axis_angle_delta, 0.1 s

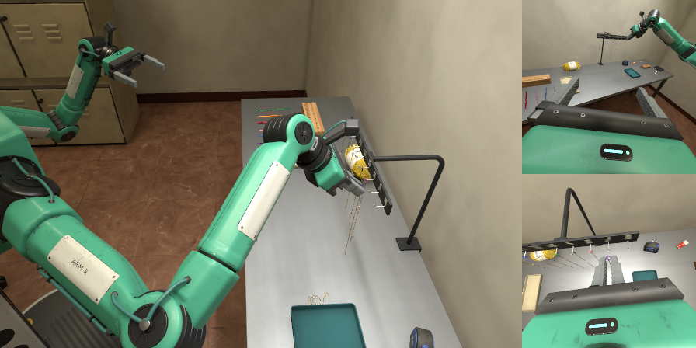R 557 -699 337, 54 -47 -70, -65 -76 0, 9. L 543 8 355, 22 -96 -17, -97 -22 -1, 110. Camera 12 -923 865, 56 50 -66, 67 -74 0

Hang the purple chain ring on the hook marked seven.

right position: 0.4 -0.5 0.0; rotation: -0.56 -0.50 -0.66 1.5; gripper: 0.9
left position: 0.0 0.0 0.0; rotation: -0.58 -0.81 0.04 0.1
